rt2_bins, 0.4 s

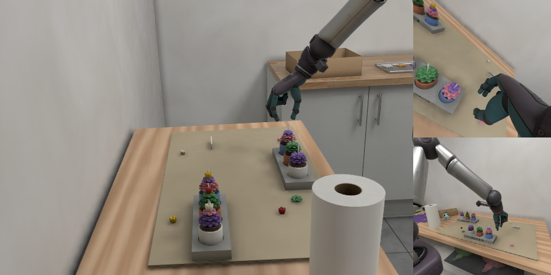R 489 -189 125, 0 0 -100, 100 8 0, 35, tips 15 22 124, 23 72 126, 7 72 125, -10 40 66, -22 39 59. Base. Camera 623 1150 575, 8 -93 -36, -100 -6 -5

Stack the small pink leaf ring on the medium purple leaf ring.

0 129 82 84 128 129 127 161 128 128 128 128 128 128 128 128 128 128 128 128 128 128 128 128 128 128
